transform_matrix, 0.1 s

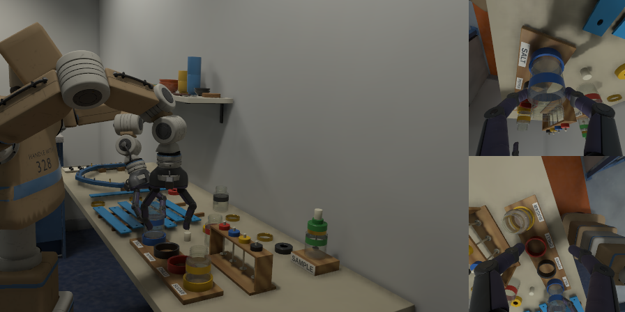R 440 -233 162, 0 0 -100, -100 0 0, 72, tips 0 -45 146, 0 44 147. L 393 28 96, 36 -37 -86, 70 71 -1, 54, tips 0 36 145, 0 -35 146. Base. Camera 458 -1267 527, 13 97 -18, 99 -13 4
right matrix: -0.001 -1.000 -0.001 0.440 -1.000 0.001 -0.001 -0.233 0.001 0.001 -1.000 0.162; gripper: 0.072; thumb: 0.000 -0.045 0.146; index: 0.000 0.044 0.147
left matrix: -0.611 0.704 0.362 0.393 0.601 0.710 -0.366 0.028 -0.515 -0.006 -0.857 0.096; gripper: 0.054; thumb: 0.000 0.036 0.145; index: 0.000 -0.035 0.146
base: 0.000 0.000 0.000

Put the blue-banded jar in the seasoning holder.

right index: 0.000 0.045 0.147
left matrix: -0.610 0.704 0.363 0.392 0.601 0.710 -0.367 0.028 -0.516 -0.006 -0.856 0.082; gripper: 0.039; thumb: 0.000 0.001 0.134; index: 0.000 0.013 0.125
